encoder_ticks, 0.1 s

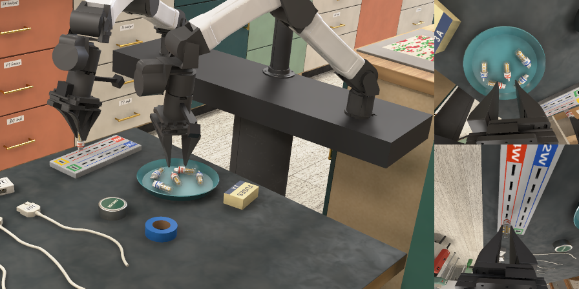R joints 21 66 37 60 96 18, 572 -113 62, 31 0 -95, -3 100 -1, 15. L joints 27 52 67 60 83 -95, 500 104 50, -3 -12 -99, 85 -52 3, 34. Camera 1528 945 697, -74 -53 -41, -61 79 8
2283,2802,2468,2730,3142,2249,15,2351,2638,2809,2729,2990,968,34

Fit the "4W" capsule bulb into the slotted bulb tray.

2280,2803,2470,2726,3140,2249,11,2351,2638,2809,2729,2990,968,34
